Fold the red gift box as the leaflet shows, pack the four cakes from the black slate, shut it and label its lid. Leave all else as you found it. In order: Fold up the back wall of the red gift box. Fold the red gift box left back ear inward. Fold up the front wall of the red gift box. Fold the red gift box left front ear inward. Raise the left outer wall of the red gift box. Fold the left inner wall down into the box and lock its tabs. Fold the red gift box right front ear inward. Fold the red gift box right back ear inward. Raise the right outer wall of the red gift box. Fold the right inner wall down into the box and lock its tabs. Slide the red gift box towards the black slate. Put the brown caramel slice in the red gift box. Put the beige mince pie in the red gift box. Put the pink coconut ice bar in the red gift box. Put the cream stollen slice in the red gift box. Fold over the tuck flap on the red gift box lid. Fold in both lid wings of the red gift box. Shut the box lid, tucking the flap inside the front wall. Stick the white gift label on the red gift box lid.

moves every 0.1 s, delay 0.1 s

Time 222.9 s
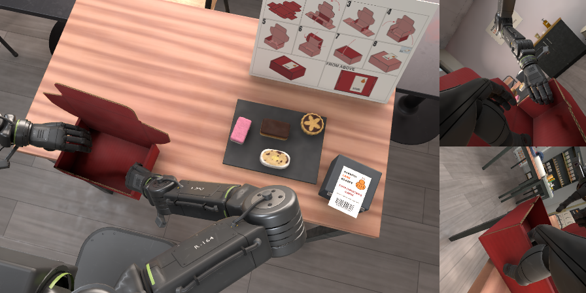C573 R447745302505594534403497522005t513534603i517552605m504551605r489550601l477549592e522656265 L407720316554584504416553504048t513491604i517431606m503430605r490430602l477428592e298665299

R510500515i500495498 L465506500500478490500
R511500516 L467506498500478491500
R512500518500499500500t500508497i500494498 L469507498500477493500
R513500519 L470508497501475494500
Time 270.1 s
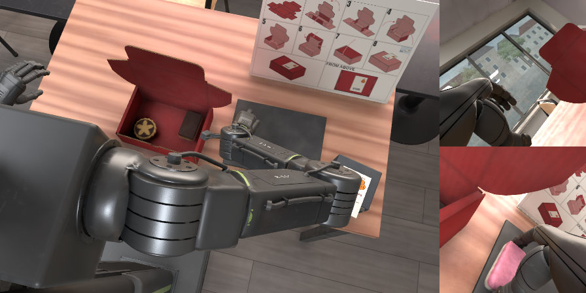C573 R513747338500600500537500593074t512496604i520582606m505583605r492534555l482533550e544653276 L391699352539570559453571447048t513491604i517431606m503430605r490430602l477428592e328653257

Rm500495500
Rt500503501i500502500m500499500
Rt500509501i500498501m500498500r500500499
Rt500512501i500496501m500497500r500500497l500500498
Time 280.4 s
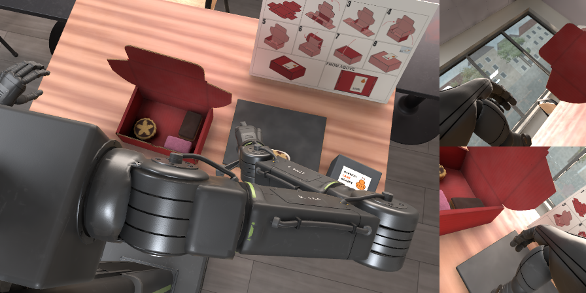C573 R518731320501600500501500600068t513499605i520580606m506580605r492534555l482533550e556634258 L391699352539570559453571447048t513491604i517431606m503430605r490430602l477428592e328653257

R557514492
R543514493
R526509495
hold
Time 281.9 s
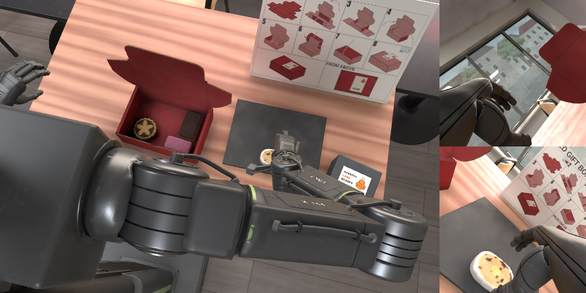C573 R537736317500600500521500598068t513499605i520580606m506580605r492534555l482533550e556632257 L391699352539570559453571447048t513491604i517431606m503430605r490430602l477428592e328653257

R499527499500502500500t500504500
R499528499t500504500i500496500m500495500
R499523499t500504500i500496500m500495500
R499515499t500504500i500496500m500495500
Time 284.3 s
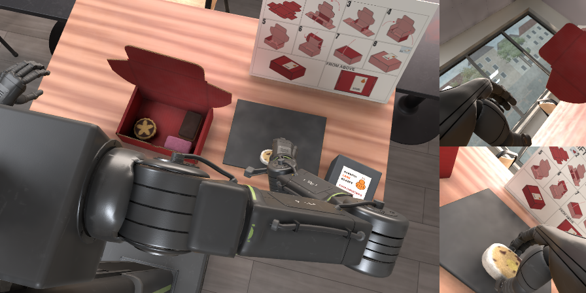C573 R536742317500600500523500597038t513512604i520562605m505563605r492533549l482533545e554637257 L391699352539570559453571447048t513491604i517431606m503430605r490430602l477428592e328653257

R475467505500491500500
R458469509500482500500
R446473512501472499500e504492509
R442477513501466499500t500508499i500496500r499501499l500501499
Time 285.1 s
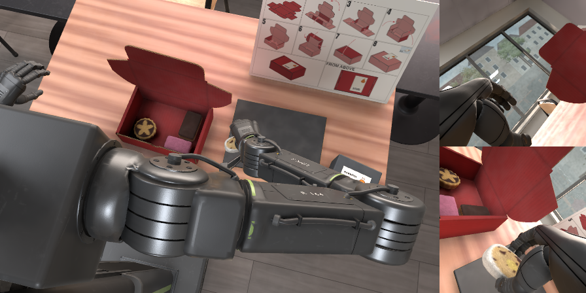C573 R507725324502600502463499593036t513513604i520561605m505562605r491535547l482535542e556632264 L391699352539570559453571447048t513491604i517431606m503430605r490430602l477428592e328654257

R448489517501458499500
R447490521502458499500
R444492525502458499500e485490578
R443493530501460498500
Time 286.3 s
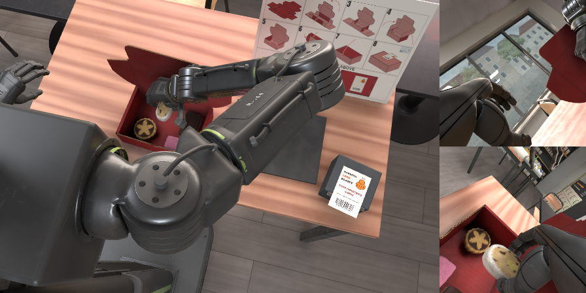C573 R462723347502600506406500535036t512513604i520561605m505562605r491536547l482535542e535630317 L390699352540570559453571447048t513491604i517431606m503430605r490430602l477428592e328653257

hold
hold
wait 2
R501500498
R502500498
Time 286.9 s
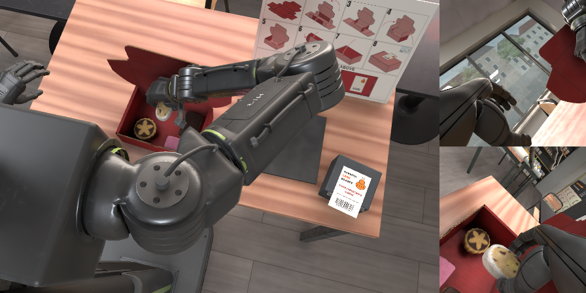C573 R462723347502600506406500535036t512513604i520561605m505562605r491536547l482535542e535630317 L391699352540570559453571447048t513491604i517431606m503430605r490430602l477428592e328653257

hold
R501499499
hold
hold
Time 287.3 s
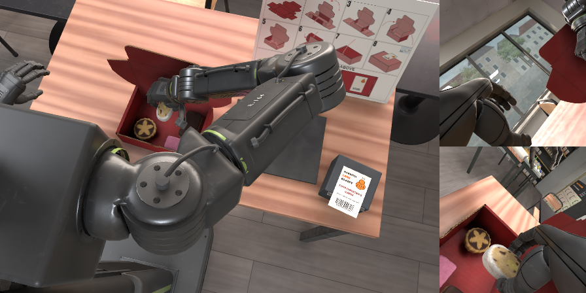C573 R462723347502600506406500535036t512513604i520561605m505562605r491536547l482535542e535630317 L391699352539570559453571447048t513491604i517431606m503430605r490430602l477428592e328653257

R500514499
R500529499
R500541499
R501543499
R501542499
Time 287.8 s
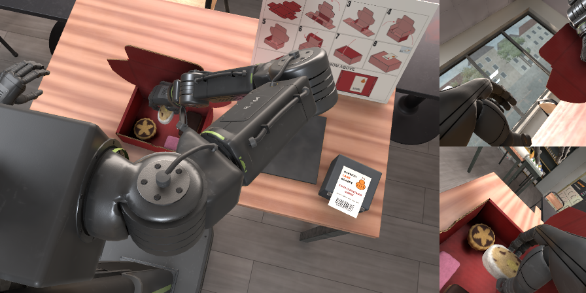C573 R462732347502600506406500535036t512513604i520561605m505562605r491536547l482535542e531638317 L391699352539570559453571447048t513491604i517431606m503430605r490430602l477428592e328653257

R500539498
R500533498
R500525498
R501515499
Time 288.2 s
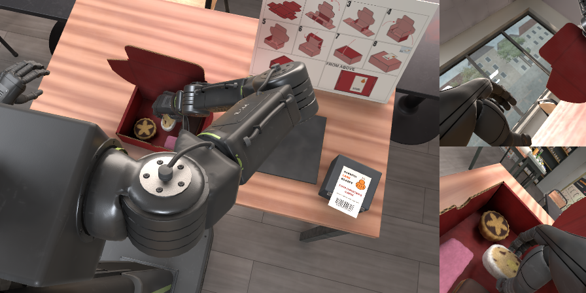C573 R462745347502600506406500535036t512513604i520561605m505562605r491536547l482535542e526645316 L391699352539570559453571447048t513491604i517431606m503430605r490430602l477428592e328653257

hold
hold
hold
R500500499
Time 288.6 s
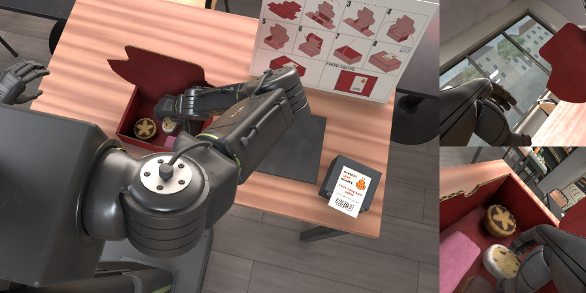C573 R462748347502600506406500535036t512513604i520561605m505562605r491536547l482535542e525647316 L391699352540570559453571447048t513491604i517431606m503430605r490430602l477428592e328653257

Rt501508499
Rt501504500i500498500m500498500
Rt499500500i500499500m500499500
Rt500499500i500501500m500501500
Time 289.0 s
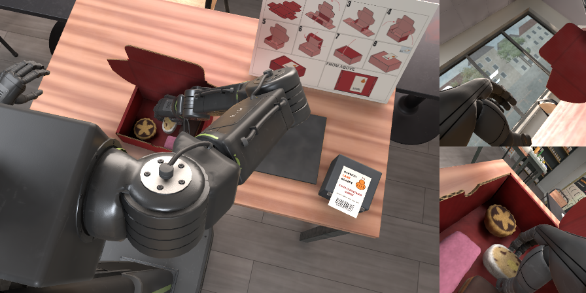C573 R462748347502600506406500535036t512513604i520561605m505562605r491536547l482535542e525647316 L391699352540570559453571447048t513491604i517431606m503430605r490430602l477428592e328653257

Rt500498500i500502500m500502500
R501498499t500498500i500503500m500503500
Rt500497500i500503500m500503500
R501499499t500492500i500509500m500508500r500499503l500499503
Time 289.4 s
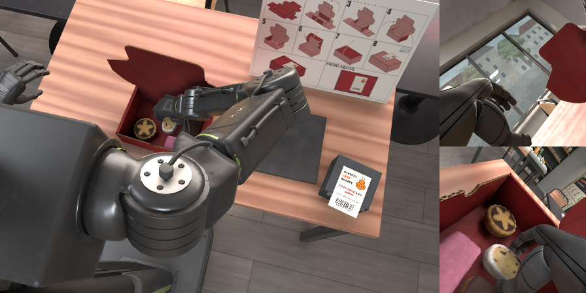C573 R462748347502600506406500535041t512510604i520563605m505564605r491536547l482535542e525647316 L391699352540570559453571447048t513491604i517431606m503430605r490430602l477428592e328653257

Rm500508500
Rt501495500i500507500r500498506l501498505
Rt501499500l500499502
R500499499r500500503
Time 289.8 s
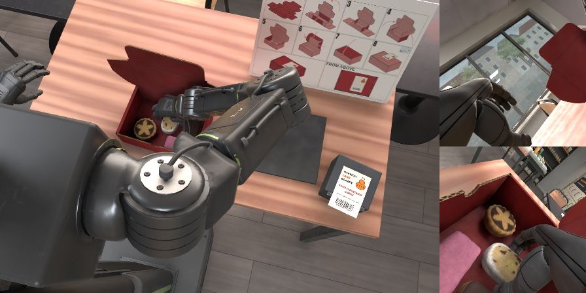C573 R462748347502600506406500535056t512504604i520572605m505572605r492534551l482533546e525647316 L391699352540570559453571447048t513491604i517431606m503430605r490430602l477428592e328653257

Rr500500502l500500501
R500496499r500500502
R500492499t500502500
R500483499l500500501
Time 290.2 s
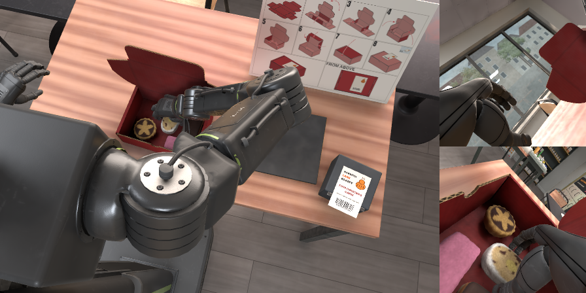C573 R462747347502600506406500535056t513504604i520573605m505573605r492534555l482533548e525646316 L391699352540570559453571447048t513491604i517431606m503430605r490430602l477428592e328653257

R500473499r500500501l500500501
R500462500l500500501
R501452500l501500501
R500455499
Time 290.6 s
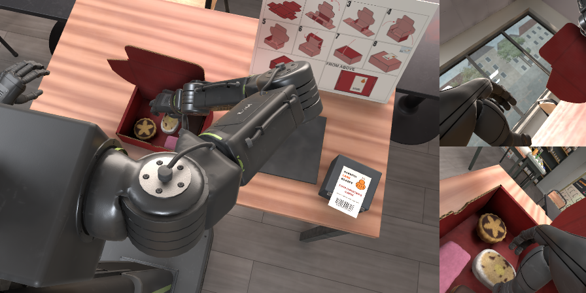C573 R462736347502600507406500535054t513506604i520573605m505573605r492534555l482533549e531639316 L391699352540570559453571447048t513491604i517431606m503430605r490430602l477428592e328653257

R500470498500499500500l501500501
hold
hold
hold
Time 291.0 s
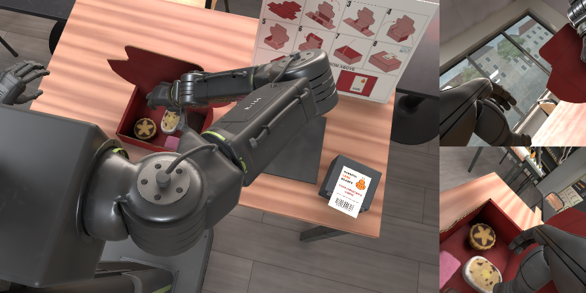C573 R462729347502600507406500534054t513506604i520573605m505573605r492534556l482533550e533634317 L391699352540570559453571447048t513491604i517431606m503430605r490430602l477428592e328653257

hold
R506482493500505504500t500504500i500497500m500497500 L520508489494499501500t500496500i500502500m500503500r500503500l500502500
R512465487499510509500t500509500i500492500m500492500 L540516480487499502500t500494500i500508500m500508500r500505500l500508500
R520457480498517515500i500492500m500491500 L556523473479498503500i500507500m500505500l500509500
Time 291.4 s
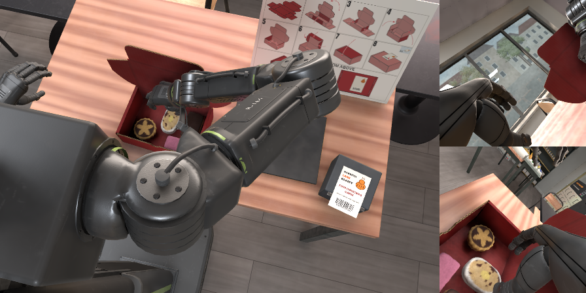C573 R463724346499600506408497538049t513509604i520570605m505570605r492534556l482533550e538633313 L395702350539574555453567443043t513488604i517433606m503433605r490432602l477431592e331655256

R525458477497523521500t500512499m500494499r500500499 L561525472473498504500t500496500m500505500r500505500l500504500
R527463477496526524500t500501500i500498500m500498500r500499500 L560526473468497504500t500496500i500504500m500504500r500505500l500503500
R526467480496528525500t500503500i500496500m500496500r500499500 L558526475465497504500r500505500
R525470483497529525500t501511499i499492499m500493499r500500499 L557527476464497505500t500497500r500503500
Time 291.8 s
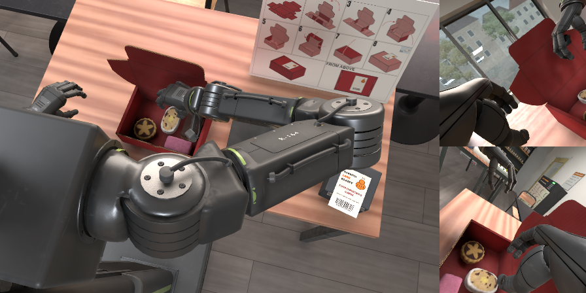C573 R470711338476597506425478562035t513516604i520564605m505564605r492533555l482533550e551634289 L415712340533590529453543423032t513484604i517439606m503439605r490439602l477437592e340664257

R524472486497529525500t502529491i499484496m500485495r500500498l500500498 L557528475466498505500t500491499i500506499m500502500
R525473488497528525500t499500500i500499500m500499500r500501500l500500501 L557527474472499504500t500499500i501500500m500501500
R525473489497527524500l500500501 L556525473479499502500t499500500i500499500e549522505
R525473492497527524500 L549523476487499501500e537516507
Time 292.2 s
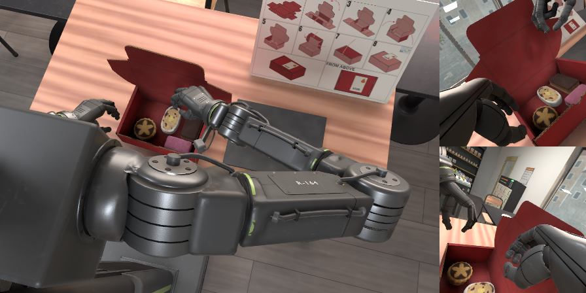C573 R477701335453587514457463582019t513526603i519557605m505557604r492534555l482533550e554637264 L434721331528596498454512412026t513480604i518441605m503441605r490440602l477438592e357674260

R524474495497528524500t500492502 L541521481i500499500e524511511
R524472499496529525500 L527515487e512507510
R526470504496529525500
R528466512496529525500
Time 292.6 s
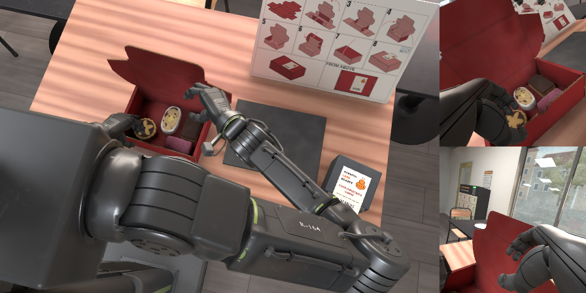C573 R484691335436572528495460592030t513518605i520560605m505560605r492534555l482533550e550641244 L445727326528596493454507411028t512481604i518440605m503441605r490440602l477438592e363677262

R530464521497529524500
R525469533498522518500
R517477541
R508486536
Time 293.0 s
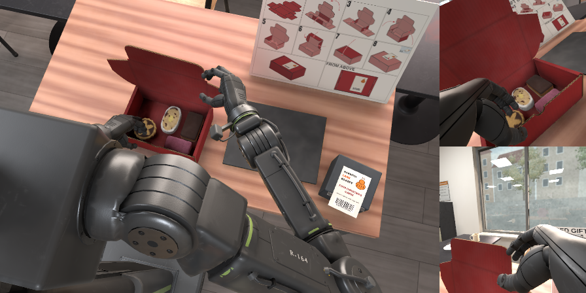C573 R493680344431559543527465590030t513518605i520560605m505560605r492534555l482533550e543648238 L445727325528596493454507411028t512481604i518440605m503441605r490440602l477438592e363677263

R503493523
hold
R500499501500501500500
R499499499
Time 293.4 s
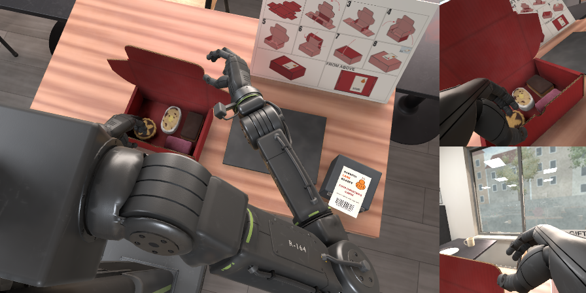C573 R494679350431558544528466590030t513518605i520560605m505560605r492534555l482533550e544650242 L445727326528596493454507411028t512481604i518440605m503441605r490440602l477438592e363677263

hold
hold
hold
hold
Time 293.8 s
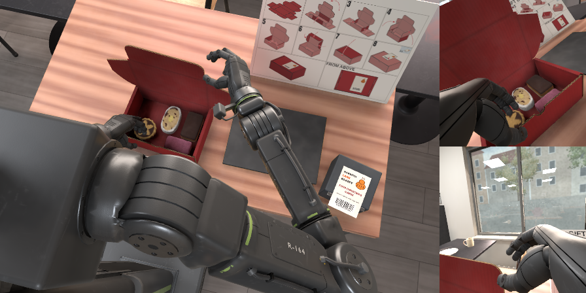C573 R494679350431558544529466589030t513518605i520560605m505560605r492534555l482533550e543650242 L445727326528596493454507411028t512481604i518440605m503441605r490440602l477438592e363677263

R498500500 L498500501
hold
hold
R498500500
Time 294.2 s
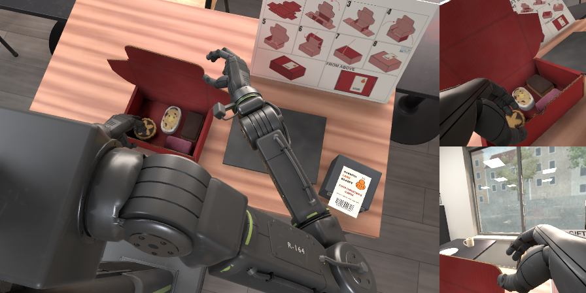C573 R493679350431558544529466589030t513518605i520560605m505560605r492534555l482533550e543650242 L445727326528596493454507411028t512481604i518440605m503441605r490440602l477438592e363677263

hold
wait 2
R493503501 L501507499
R487508503 L503515499500501500500e501503507
R482512505 L505520498e500504511
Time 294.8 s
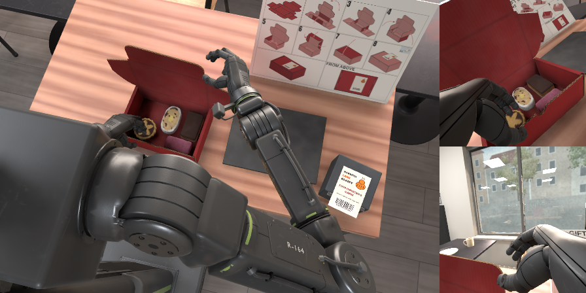C573 R492680350431558544529466589030t513518605i520560605m505560605r492534555l482533550e541652242 L445728326528596493454507411028t512481604i518440605m503441605r490440602l477438592e363677263

R481513505 L506522498e502504511
R483511505 L506523498e505504508
R486509503 L505522499
R491505501 L504515499
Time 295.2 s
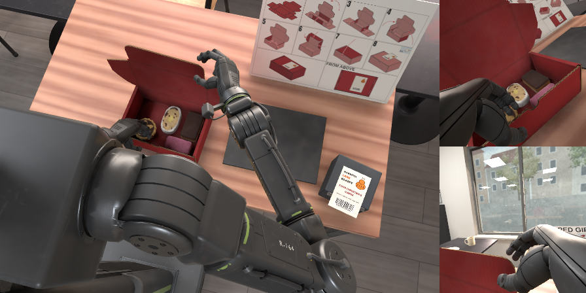C573 R487684352431558544529466589030t513518605i520560605m505560605r492534555l482533550e537659243 L447736326528596493454507412028t512481604i518440605m503441605r490440602l477438592e364679266

hold
R498500500
L499500499
hold
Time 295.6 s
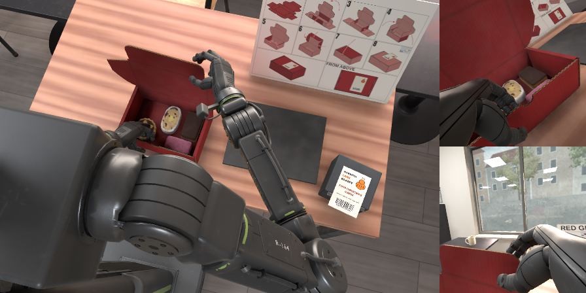C573 R485685353431558544529466589030t513518605i520560605m505560605r492534555l482533550e536660244 L448738325528596493454507412028t512481604i518440605m503441605r490440602l477438592e365679267

hold
hold
hold
R500500499
hold
hold
R499499499
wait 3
R499500499t500507500i500495500m500495500 Lt500496500i500505500m500505500r500505500l500504500
R498500498501500500500
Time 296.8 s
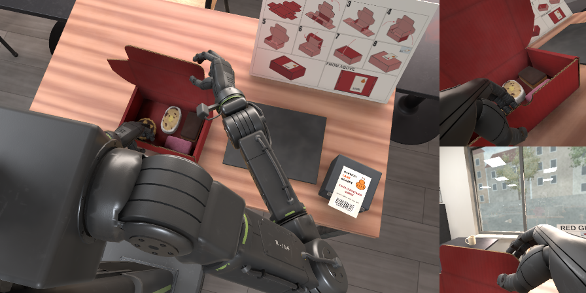C573 R486685352431558544529466589030t513518605i520560605m505560605r492534555l482533550e536660243 L448738325528596493454507412028t512481604i518440605m503441605r490440602l477438592e365679267

Ri500495500 Li500505500r500505500l500504500
R498499497502500499500t500505500i500495500m500495500 Lt500496500i500506500m500505500r500505500l500505500
R498499497t500505500i500495500m500495500 Li500505500m500505500r500505500l500505500
R498500497t500505500i500495500m500495500 Lt500497500i500506500r500505500l500506500
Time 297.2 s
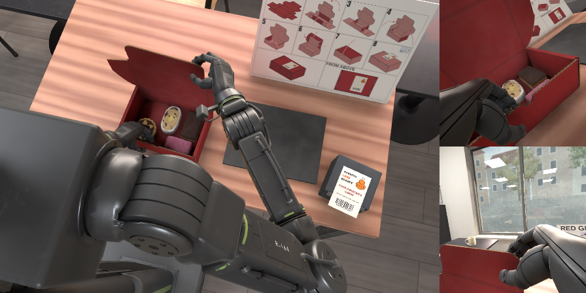C573 R485685352432557545529465589016t513526605i520554605m505554605r492534555l482533550e535660243 L448738325528596493454507412017t512476604i518447606m503447605r490446602l477443592e365679267

R498500497t500505500i500494500m500495500 Lt500497500i500506500m500505500r500505500l500506500
R498500497501500500500t500505500i500494500m500495500 Lt500496500i500506500m500505500r500505500l500506500
Rt500506500i500494500m500495500 Li500506500m500505500r500505500l500506500
R498500497502500499500t500506500i500494500m500495500 Lt500496500i500503500m500505500r500505500l500506500
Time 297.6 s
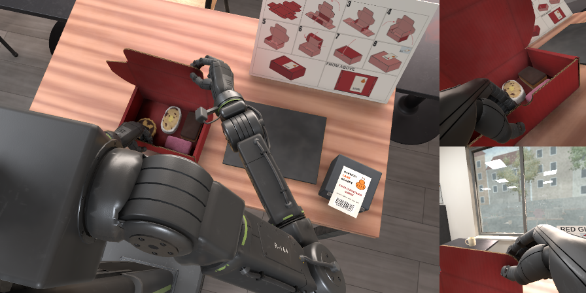C573 R485685351432557546529464589004t513531605i520548606m505548605r492534555l482533550e535660242 L448738325528596493454507412007t512473604i518453606m503453605r490452602l477451592e365679267

R497500496503500499500t500501499i500499499m500495500 Lt500496500i500500499m500505500r500505500
R496501493506500498500t500508497i499494498m500498499 Lt500496500
R495503487511499497500t501519492i497489495m500494496r500500498l500500498 Lt500499500i500503499m500500499r500504500l500503500
R494505482516499495500t503529485i496484493m499490493 Lt501489496i499509497m500502498r500505500l500505500
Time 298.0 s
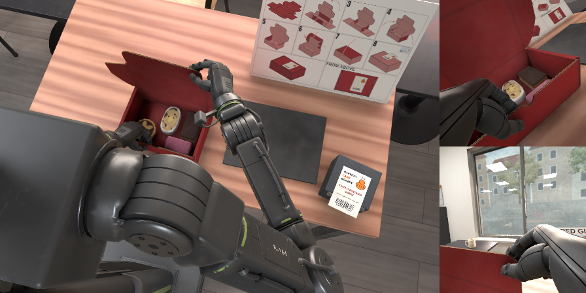C573 R484685350433556548528459587000t513533605i521547606m505544605r492534555l482533550e533660239 L448738325528596493454507412001t513470605i518454605m503458606r490458602l477455592e365679267

R493508479520500494500t503529485i496483492m499489493r500500497 Lt503479491i499515495m501505497
R493511479522500493500i496482491l501500498 Lt504473486i498518492m501507496
R493516480523500492500t502526486i498481491m501489493r500500498 Lt503474487r501505497
R493519482523500492500t501525487r500500498l501500498 Lt501473486m500506497
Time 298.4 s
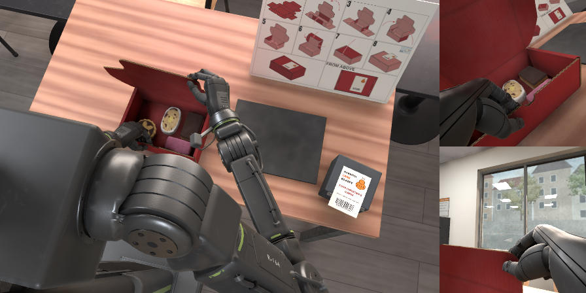C573 R483687343436548560524439575000t515537604i519548606m505544604r492534552l482533548e528661233 L448739325528596493454507412000t515468604i521457606m504459604r489461603l477460592e365679267

R494523485523500492500m499488493r500500498l500500498 Li496518491
R495526488523500492500t497521489i496478490r500500498
R496529492523500492500t499522487i497479491r500500498l500500498 Lt502475487
R496531497523500492500
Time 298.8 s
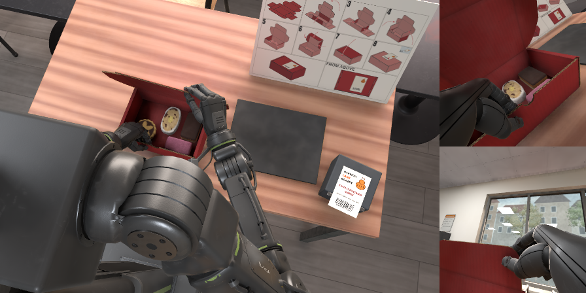C573 R481691338440535572518419555000t520542602i520551607m507547605r492534550l482533546e522665232 L448738325528596493454507412000t514467604i519456606m503459604r489461602l477460592e365679267

R498532501522500492500t496520488r500501498l500501498
R499531504520500493500
R499523504514500495500
R499513503t499524486i496482493r500501499l500501499
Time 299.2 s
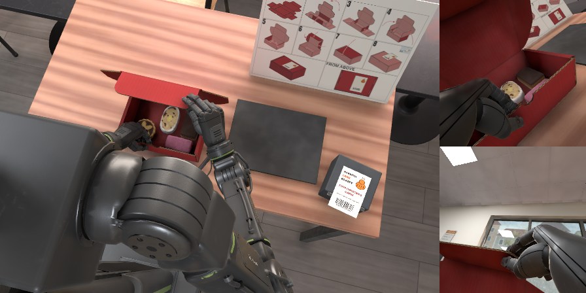C573 R481699337443520579511406532000t518538603i521548606m509551607r492535548l482534544e516672239 L448738325528596493454507412000t514467604i519456606m503459604r489462602l477460592e365679266

Rt502527484i496485494 Lt501475487i497520490
hold
hold
hold
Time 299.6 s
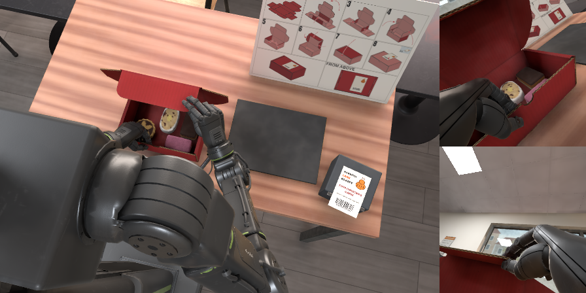C573 R481701338443517580509404527000t517538604i520548606m509552607r492535547l482535543e515673240 L448738325528596493454507412000t514467604i518456606m503459604r489462602l477460592e365679267

R499496500491498502500t502515493i499492497m497490496 L499499500500499501500t500487495i499510496m501503499r501502499
R498488498483496504500t501500500i501500500m500499500 L499499500500497501500t501500500i501500500m500501500r500500501
R497481496477495506500t500499500i501501500m500501500 L499498499500495501500t500501500i500499500m500499500r500499500l500499500
R497479496475495506500t500498500i500501500m501502500 L499496498500495500500t500501500i500498500m499498500r500498500l500498500e503498494
